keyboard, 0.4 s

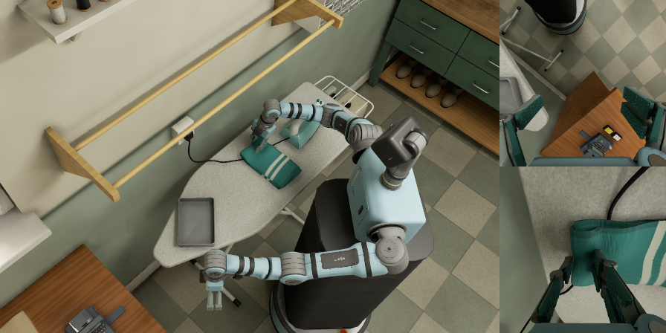R 144 1639 1181, -20 98 -4, 74 12 -66, 33. L -5 1545 520, 0 100 0, 4 0 -100, 120. Camera 2571, 6 84 54, 100 -7 0

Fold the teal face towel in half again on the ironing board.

R> a1 r1 w1 z21
